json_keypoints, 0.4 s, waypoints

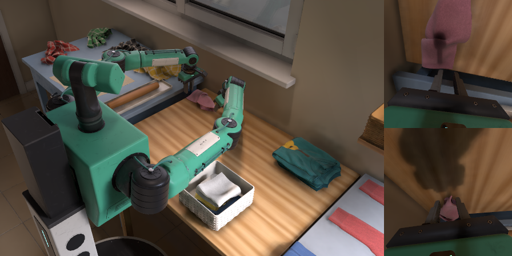R 787 138 57, 10 50 -86, -99 5 -9, 38. L 783 354 61, 7 13 -99, -100 1 -7, 26. Base. Camera -336 -861 1114, 54 57 -62, 73 -69 0
{"right": {"points": [774.6, 77.4, 159.9, 815.7, 136.1, 59.3, 757.8, 139.1, 54.3]}, "left": {"points": [774.9, 339.2, 179.5, 759.8, 354.5, 59.2, 806.0, 353.9, 62.2]}, "base": [0.0, 0.0, 0.000]}

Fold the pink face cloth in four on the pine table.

{"right": {"points": [772.1, 49.6, 113.3, 811.6, 137.2, 35.8, 753.9, 144.3, 36.2]}, "left": {"points": [774.6, 337.9, 154.2, 759.5, 353.2, 33.9, 805.7, 352.6, 36.9]}}
